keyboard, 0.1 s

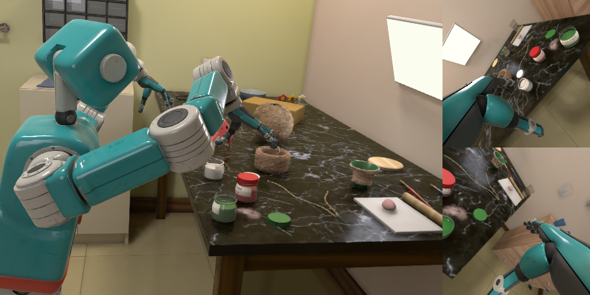R 72 267 884, 0 100 0, 98 0 21, 63, tips 10 -25 70, 14 87 70, 2 88 71, -8 88 68, -20 83 55. L -148 274 1178, 6 100 -4, -99 6 -16, 63, tips 10 8 81, 14 -69 82, 3 -70 83, -8 -70 80, -19 -69 68. Camera 476, 3 29 96, 100 -9 0

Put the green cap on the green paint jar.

L> d7 f4 w8 e1
